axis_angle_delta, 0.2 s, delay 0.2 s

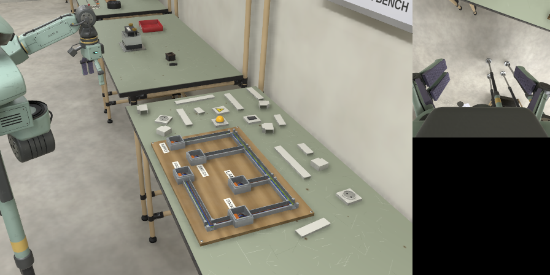R 554 278 215, 0 0 -100, 0 -100 0, 120. Base. Camera 14 -1224 876, 50 70 -52, 81 -58 0

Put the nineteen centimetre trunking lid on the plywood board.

position: 0.1 0.0 0.0
base: 11.0 4.4 -5.1
